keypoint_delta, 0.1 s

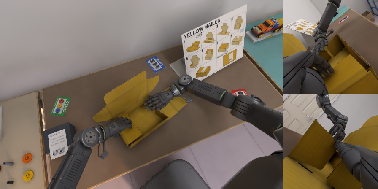R 56 779 319, -53 78 -34, -67 -63 -39, 23, tips 38 89 62, 23 121 82, 3 129 85, -15 122 81, -34 103 72. L -97 717 189, 20 97 9, -76 22 -62, 51, tips 12 -5 104, 18 -68 106, 3 -69 105, -11 -69 102, -23 -71 91. Base. Camera 793, -2 89 46, 100 3 0

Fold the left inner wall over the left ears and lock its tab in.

R499508499508505499501500496t509495503i500500500r500501499l499494506 L510508509489495493469513476t502483499i500508498m500504500r500506500l500506500 B500500500
